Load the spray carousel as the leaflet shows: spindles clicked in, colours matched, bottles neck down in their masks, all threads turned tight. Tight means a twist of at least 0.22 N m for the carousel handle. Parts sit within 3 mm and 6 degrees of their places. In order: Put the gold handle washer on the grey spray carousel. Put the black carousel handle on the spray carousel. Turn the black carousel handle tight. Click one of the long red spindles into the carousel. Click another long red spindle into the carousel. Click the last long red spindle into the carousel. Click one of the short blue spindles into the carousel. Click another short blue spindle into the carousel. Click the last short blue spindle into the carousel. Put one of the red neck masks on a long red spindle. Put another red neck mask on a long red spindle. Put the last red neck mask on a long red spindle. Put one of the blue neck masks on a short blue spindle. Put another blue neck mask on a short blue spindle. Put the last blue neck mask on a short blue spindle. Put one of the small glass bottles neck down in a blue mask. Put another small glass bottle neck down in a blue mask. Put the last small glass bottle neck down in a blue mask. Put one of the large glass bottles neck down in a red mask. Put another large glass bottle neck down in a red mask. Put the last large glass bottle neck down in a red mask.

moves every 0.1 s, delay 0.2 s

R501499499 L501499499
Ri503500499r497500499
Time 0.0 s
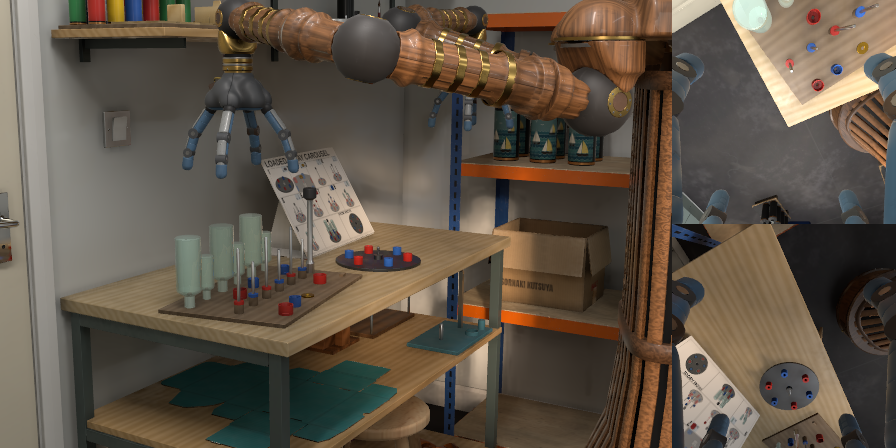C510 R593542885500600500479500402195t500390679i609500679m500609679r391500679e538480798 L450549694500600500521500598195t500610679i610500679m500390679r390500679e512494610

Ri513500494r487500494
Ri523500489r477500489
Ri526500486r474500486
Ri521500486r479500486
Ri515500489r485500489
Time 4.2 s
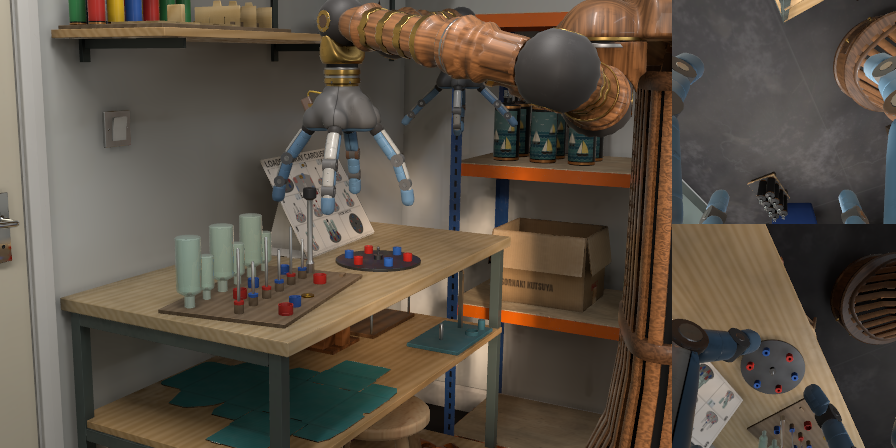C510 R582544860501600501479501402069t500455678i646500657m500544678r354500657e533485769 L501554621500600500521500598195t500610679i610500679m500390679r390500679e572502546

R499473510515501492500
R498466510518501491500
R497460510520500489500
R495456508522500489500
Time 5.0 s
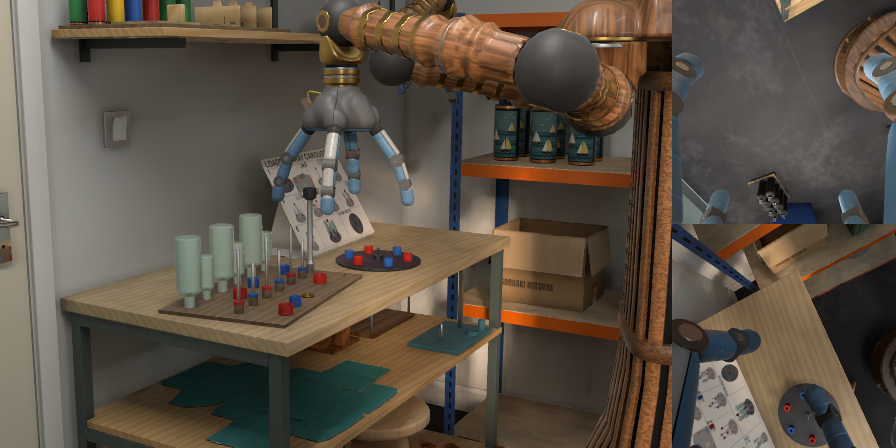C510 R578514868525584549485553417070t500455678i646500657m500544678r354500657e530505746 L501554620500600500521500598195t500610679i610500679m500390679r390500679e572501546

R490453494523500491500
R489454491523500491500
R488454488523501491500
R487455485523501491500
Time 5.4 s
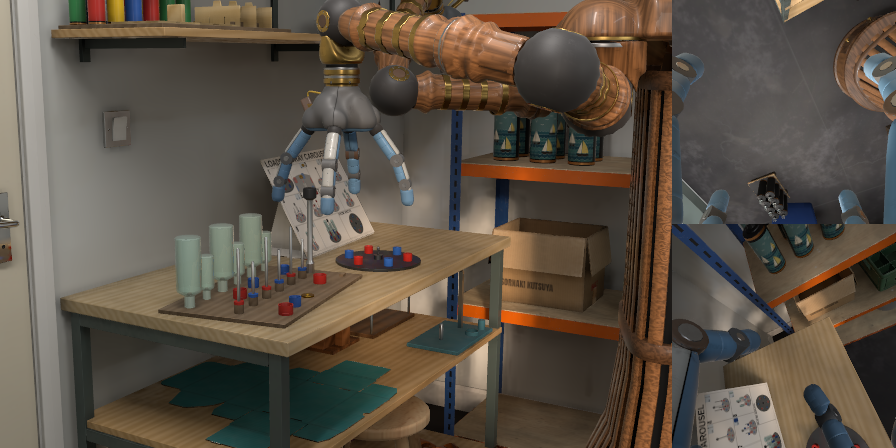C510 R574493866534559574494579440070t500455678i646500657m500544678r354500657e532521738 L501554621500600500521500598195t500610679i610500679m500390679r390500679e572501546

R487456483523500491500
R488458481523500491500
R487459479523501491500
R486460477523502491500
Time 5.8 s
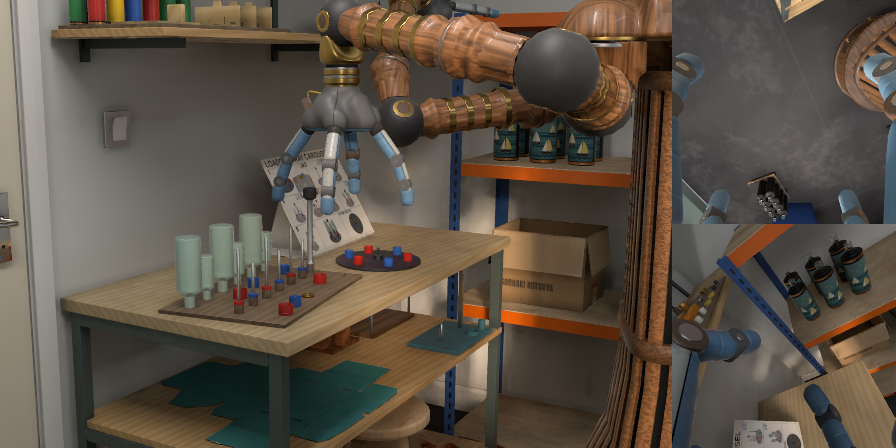C510 R567472859540526588505595470070t500455678i646500657m500544678r354500657e535537734 L501554621500600500521500598195t500610679i610500679m500390679r390500679e572501546

R485462475523501491500e509544514
R485465474523501491500e510544517
R484467474523502490500
R483469473524502490500
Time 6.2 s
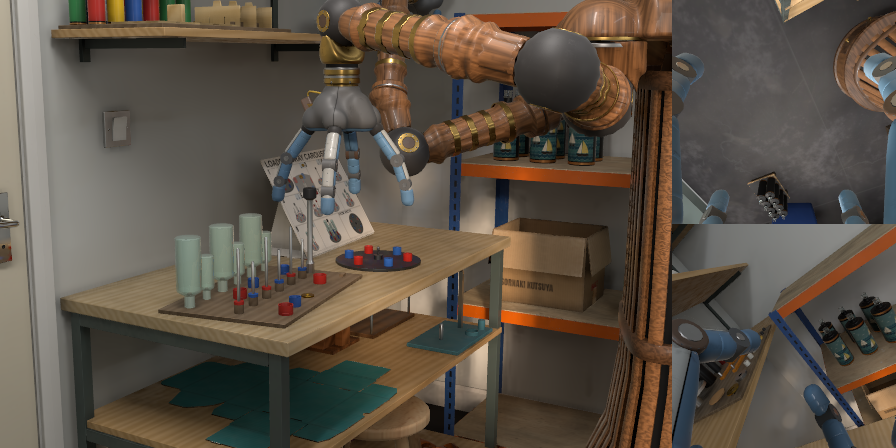C510 R560453848542491590517599503070t500455678i646500657m500544678r354500657e538554739 L501554621500600500521500598195t500610679i610500679m500390679r390500679e572501546

R482471472524501490500
R481474471523501490500
R480475470523501490500
R480478470523501490500
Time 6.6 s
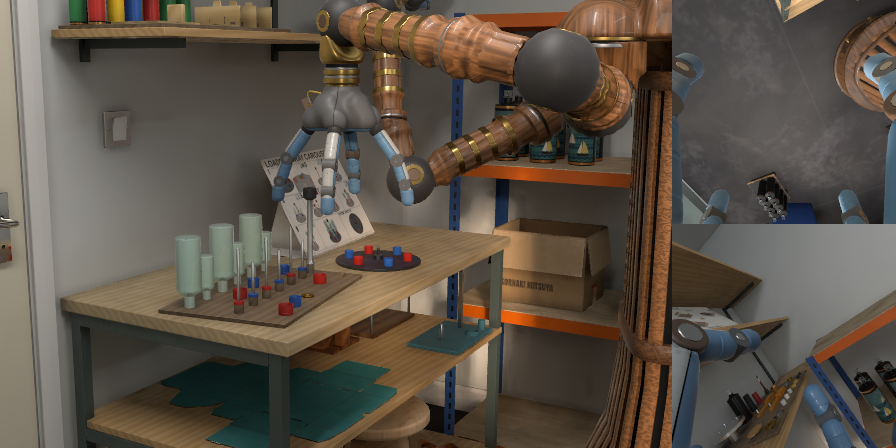C510 R552439834539455581530589535070t500455678i646500657m500545678r354500657e543569747 L501554621500600500521500598195t500610679i610500679m500390679r390500679e572501546

R479480470523501490500
R478481469524501489500
R478483468524500489500
R479485468523499488500
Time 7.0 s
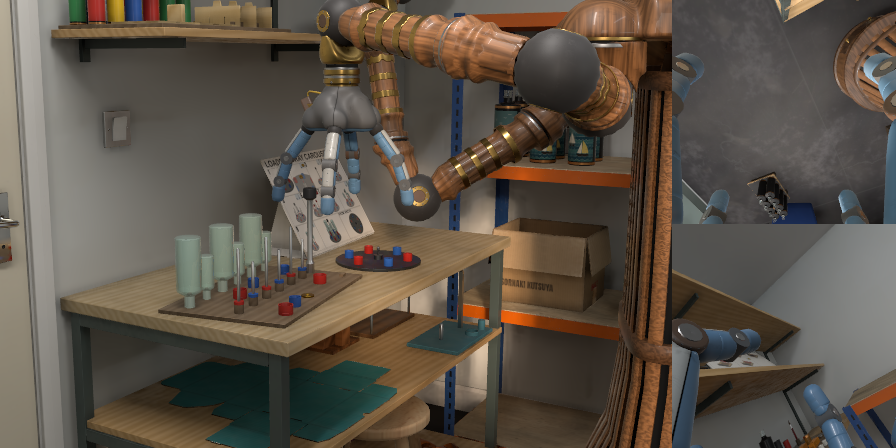C510 R541428819531427560541568561070t500455678i646500657m500545678r354500657e548579759 L501554621500600500521500598195t500610679i610500679m500390679r390500679e572501546

R479487467523499488500
R478489466522499488500
R477491467522499487500
R478493466522499486500
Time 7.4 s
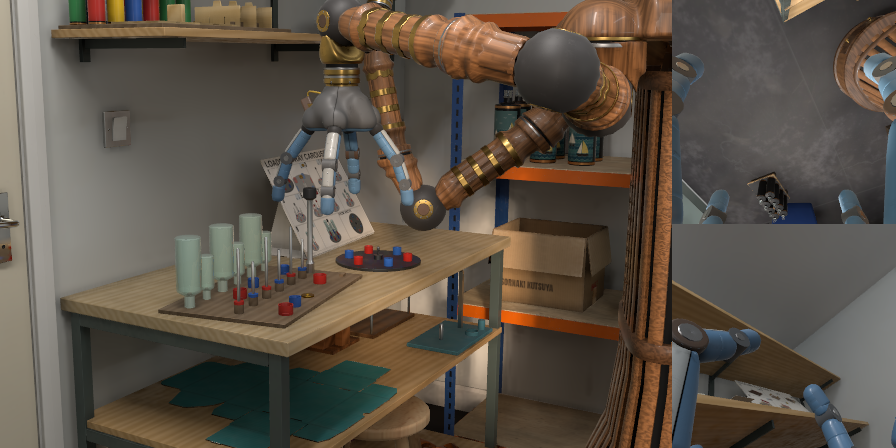C510 R531421803516407533549537579070t500455678i646500657m500545678r354500657e552585773 L501554621500600500521500598195t500610679i610500679m500390679r390500679e572501546

R478496466522499485500
R479499465521498485500
R480503465521498485500
R482506464521498484500
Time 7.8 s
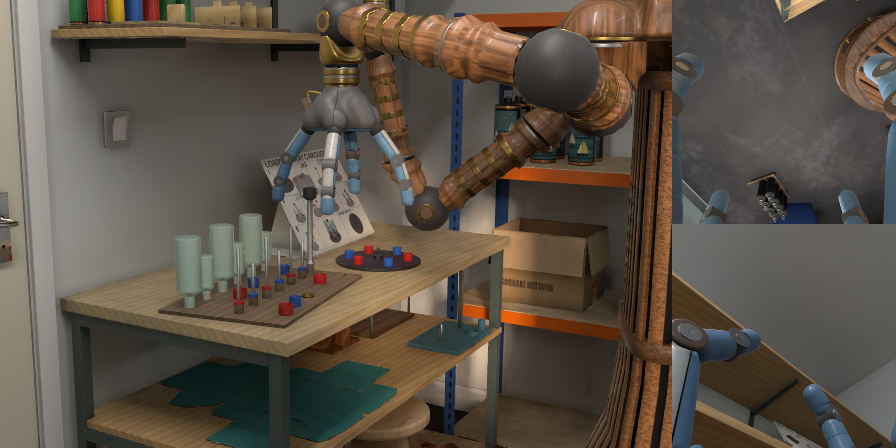C510 R519419786496400503551501586070t500455678i646500657m500545678r354500657e556587790 L501554621500600500521500598195t500610679i610500679m500390679r390500679e572502546

R483509464521498484500
R486513464521498484500
R487517465520499484500
R489520467520499484500
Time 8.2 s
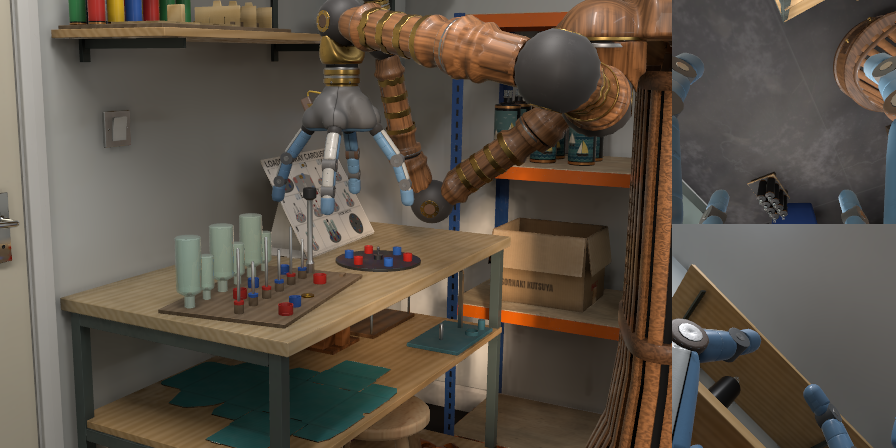C510 R509422768474407475543465583070t500455678i646500657m500545678r354500657e561583810 L501554621500600500521500598195t500610679i610500679m500390679r390500679e572502546

R491524468521499484500
R493528471521499483500e519469554
R494531474520499483500e518467549
R497534476520499483500e519463548
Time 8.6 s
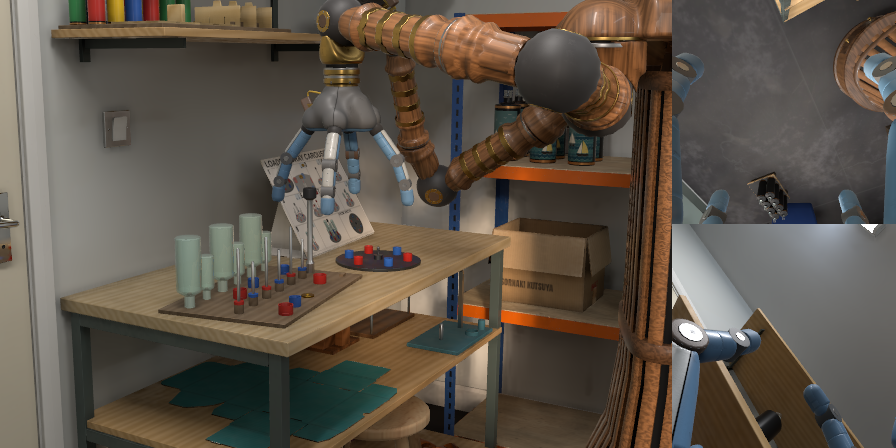C510 R503433752455426450530435570070t500455678i646500657m500545678r354500657e567575829 L501554621500600500521500598195t500610679i610500679m500390679r390500679e572502546

R499536478521499483500e519460546
R502538480521498483500e519459542
R503541482520499483500e517458537
R505543483520499484500e516458533
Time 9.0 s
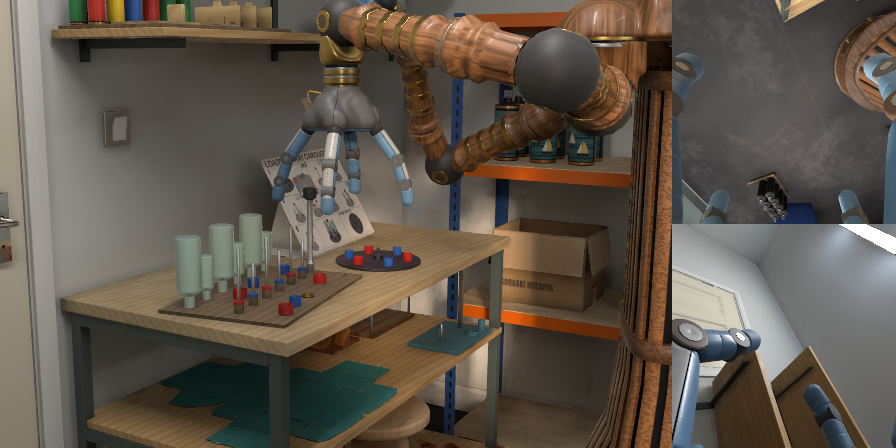C510 R501450740442455432511413548070t500455678i646500657m500545678r354500657e574561846 L501554621500600500521500598195t500610679i610500679m500390679r390500679e572501546

R507544485519499484500e513457526
R509544487519499483500
R510545487519499483500
R512546489519499483500
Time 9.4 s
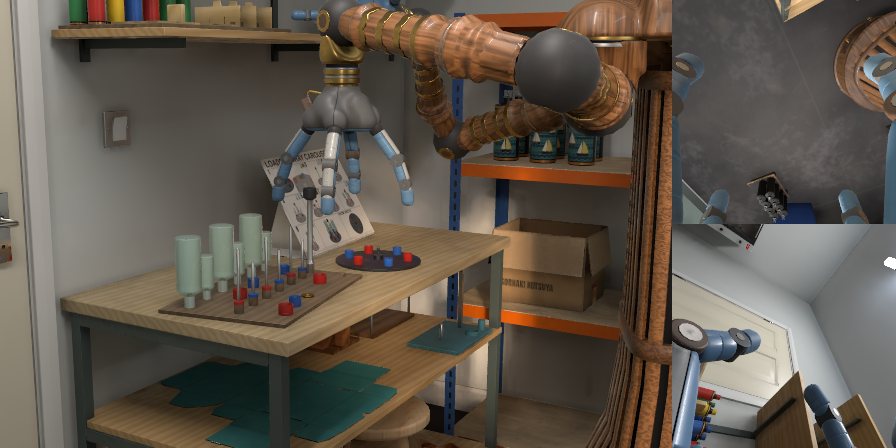C510 R502471732436490424488403523070t500455678i646500657m500545678r354500657e580545857 L501554621500600500521500598195t500610679i610500679m500390679r390500679e572502546

R514546490519499483500e502458511
R516545492519499483500e500456508
R517545494519499483500e496459503
R519544496518499483500e495460500
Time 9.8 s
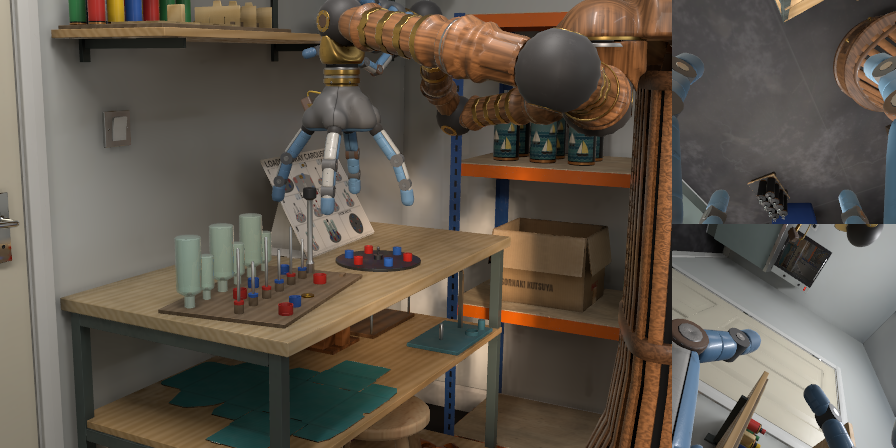C510 R507493727439527425464407496070t500455678i646500657m500545678r354500657e581529861 L501554621500600500521500598195t500610679i610500679m500390679r390500679e572502546

R521543498518499483500
R523542500519500484500
R524541501519500484500
R526538503519500483500e487461488
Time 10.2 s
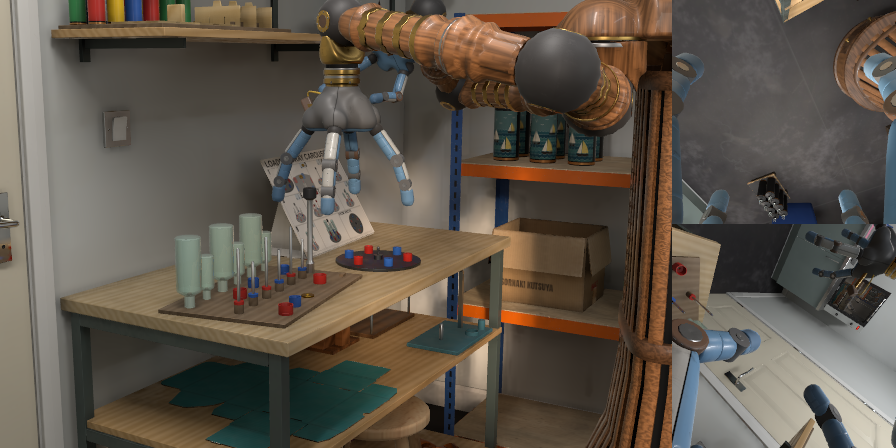C510 R516514726450559436443423473070t500455678i646500657m500545678r354500657e579513861 L501554621500600500521500598195t500610679i610500679m500390679r390500679e572502546

R528537505519500483500e487461486
R529535507519501484500
R530533509519501484500
R532530511519501484500
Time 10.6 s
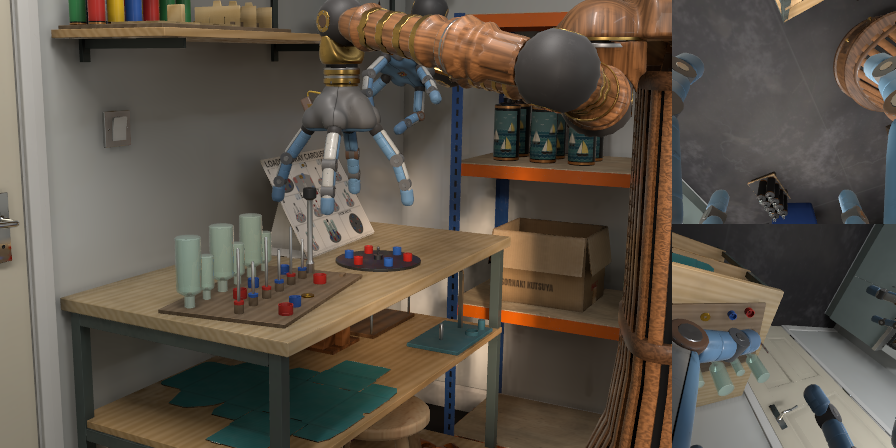C510 R528532728467584457427449455070t500455678i646500657m500545678r354500657e574498855 L501554621500600500521500598195t500610679i610500679m500390679r390500679e572502546

R532528512519501485500
R530524513518501486500e484475478
R527519512516501488500e486478480
R521513509512500491500
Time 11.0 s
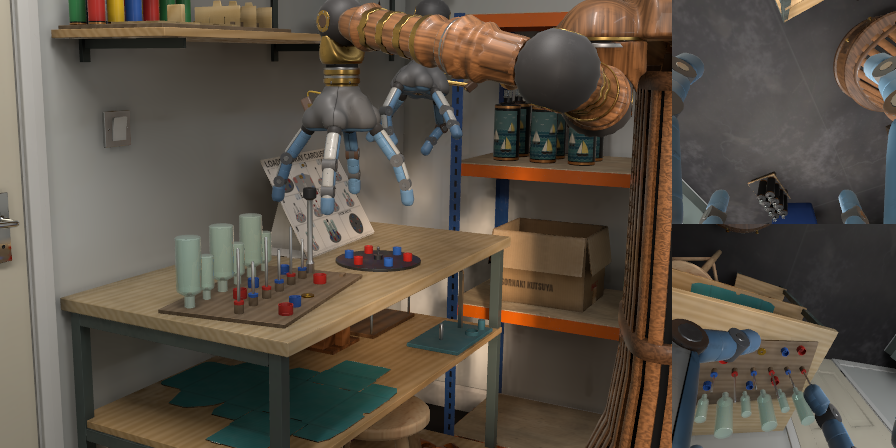C510 R542546734487598483418480446070t500455678i646500657m500545678r354500657e567486847 L501554621500600500521500598195t500610679i610500679m500390679r390500679e572501546

R514508507508500493500
R508504505
hold
hold
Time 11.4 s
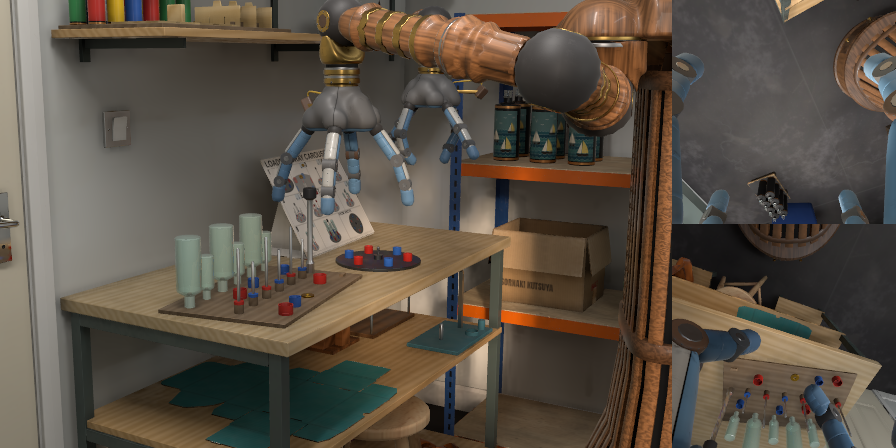C510 R550551738500600499416499445070t500455678i646500657m500545678r354500657e564482842 L501554620500600500521500598195t500610679i610500679m500390679r390500679e572501546

R501499500
hold
hold
hold
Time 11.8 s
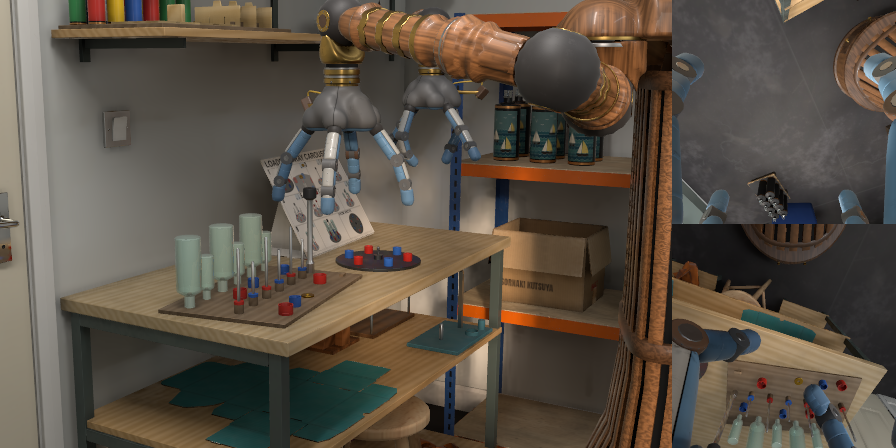C510 R550551738500600499416500445070t500455678i646500657m500545678r354500657e564482842 L501554621500600500521500598195t500610679i610500679m500390679r390500679e572501546

R501499500
hold
hold
hold
B503501499
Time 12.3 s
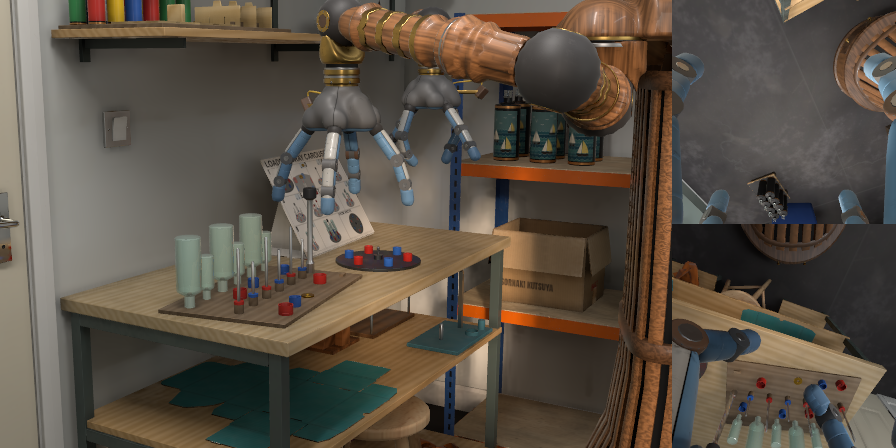C510 R550551738500600499416500445070t500455678i646500657m500545678r354500657e564482842 L501554621500600500521500598195t500610679i610500679m500390679r390500679e572501546

B511504496
B522508493
B533512490
B539514488
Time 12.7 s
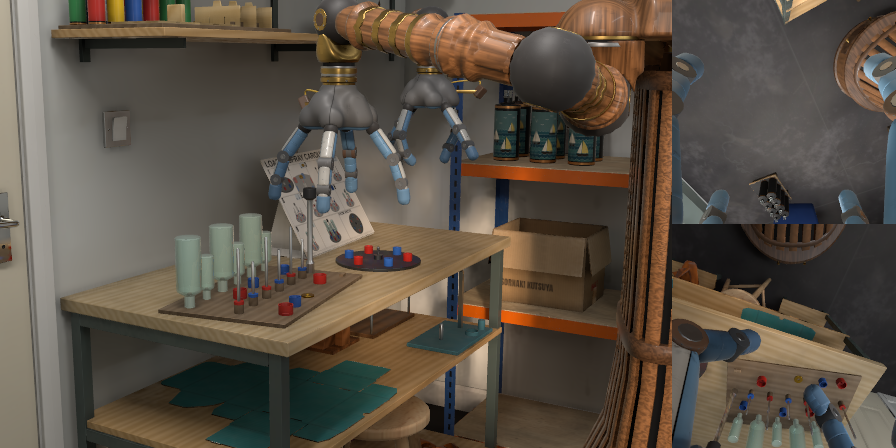C510 R546551738499600499416499446070t500455678i646500657m500545678r354500657e560482842 L496553622500600500522500598195t500610679i610500679m500390679r390500679e565502547

B541514487
B539513487
B532511489
B521508493
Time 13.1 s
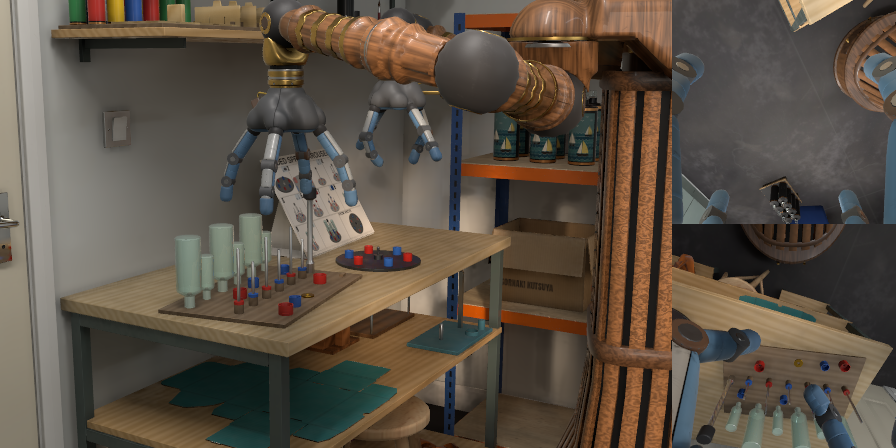C510 R527552740500600499414500449070t500455678i646500657m500545678r354500657e547482843 L473554625501600500526500597195t500610679i610500679m500390679r390500679e541502548

B510504497
hold
hold
hold
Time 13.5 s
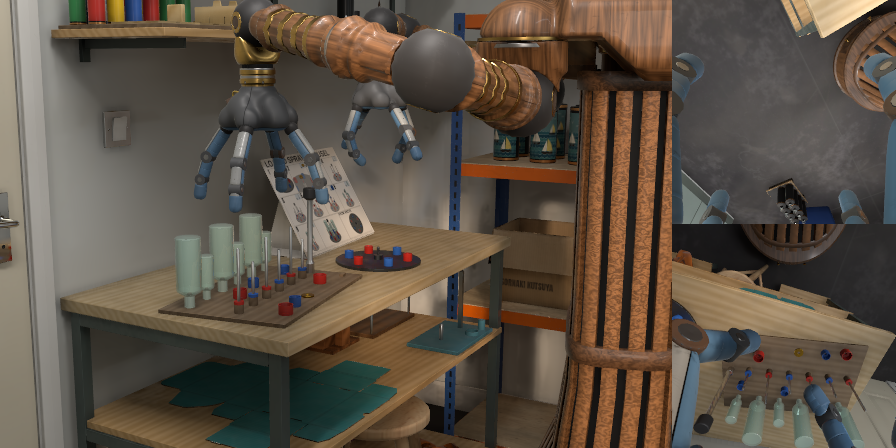C510 R523551741500600499413500450070t500455678i646500657m500545678r354500657e543482843 L467554626500600500527500596195t500610679i610500679m500390679r390500679e533501548

hold
R498501501
hold
hold
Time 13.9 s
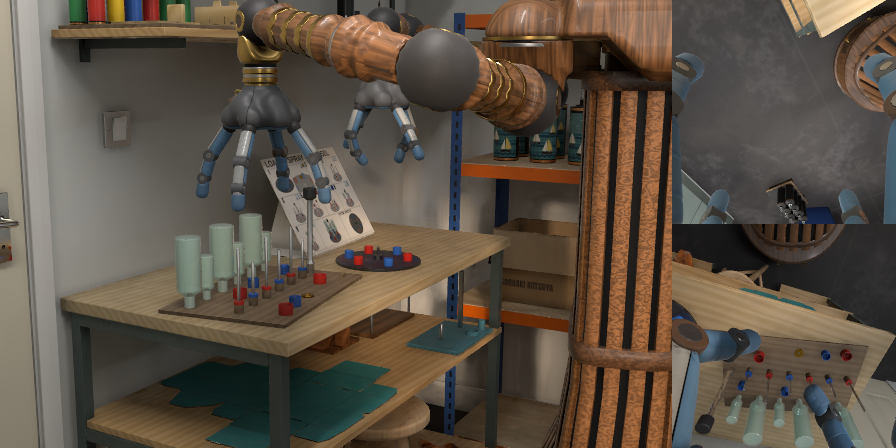C510 R523551741500600499413500450070t500455678i646500657m500545678r354500657e543482843 L467554627500600500527500596195t500610679i610500679m500390679r390500679e533502548

hold
R497503501t500505494m500496494
R490508501500499500500t500509489m500490486 L501499501
R480515500500498500500t500512486m500489486
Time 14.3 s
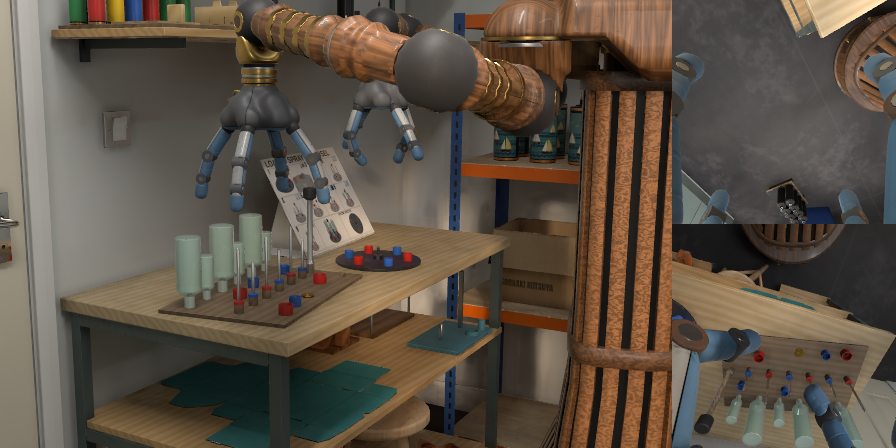C510 R522552741500600499413499450067t500456676i646500657m500543676r354500657e543483843 L467554627500600500527500596195t500610679i610500679m500390679r390500679e533501548

R472522500500498500500t500510492m500497498
R466528500500497500500t500504498i497500503m500495499r503500503
R462532499500496501500t500495504i500500501m500499498r500500501e484521491
R462535499500496501500t500497500m500498496e484520489
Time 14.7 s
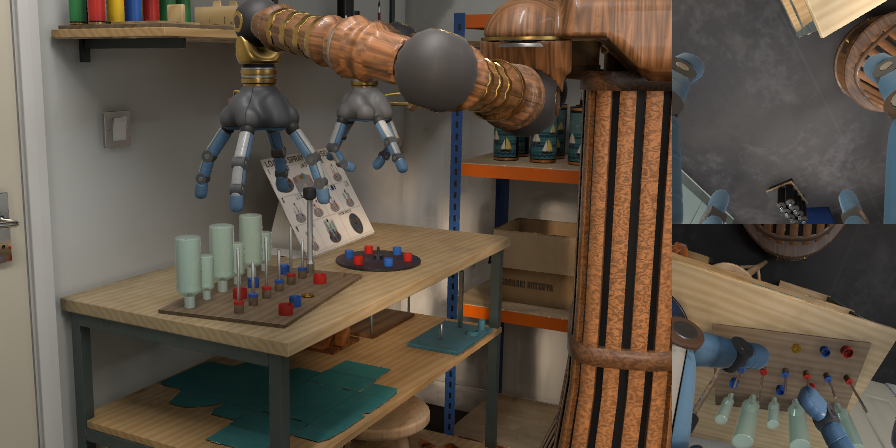C510 R510561740501600499415501447045t500469664i646500658m500534667r354500658e538490841 L467554627500600500527500596195t500610679i610500679m500390679r390500679e533501548

R463536500501496502500t500500497m500499498
R465539500500496502500t500505496m500498499
R468541499500496502500t500503498m500494497
R474545500500497502500t500509495i497500502m500484491r503500502e488526490
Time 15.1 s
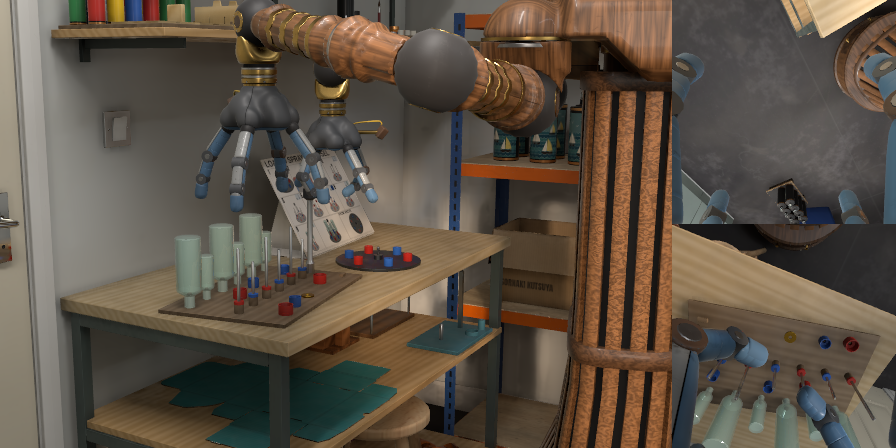C510 R493578740501600500418501442044t500467663i645500659m500531663r355500659e531501837 L467554627500600500527500596195t500610679i610500679m500390679r390500679e533501548

R480547500500498502500t500501500i501500499m500500501r499500499e490527491
R488549500t500502498i501500499m500495498r499500499e493530494
R494550500500499501500t500497503i503500497m500508505e494529495
R498546501i505500496r495500496e497528496
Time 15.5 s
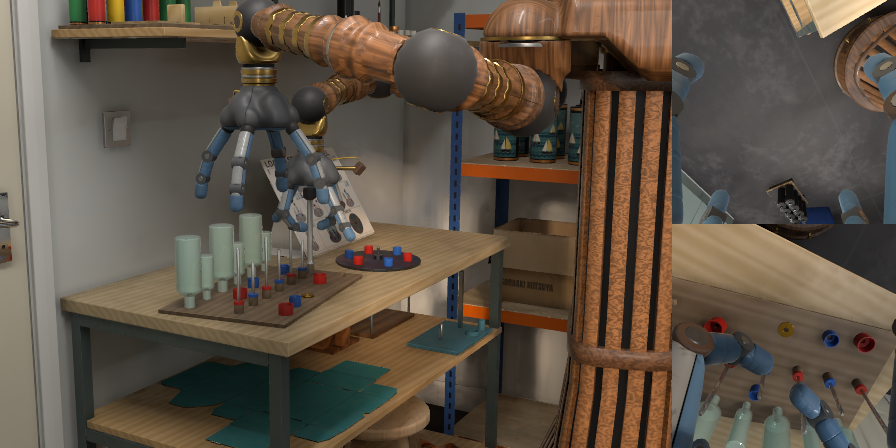C510 R483599739501600500421501439033t500472661i642500661m500525660r358500661e526513833 L467554627500600500527500596195t500610679i610500679m500390679r390500679e533501548

R500539501e499524498
R502528501i505500496r497500497e499515498
R502518500i504500496m500501500
R501507500i502500498
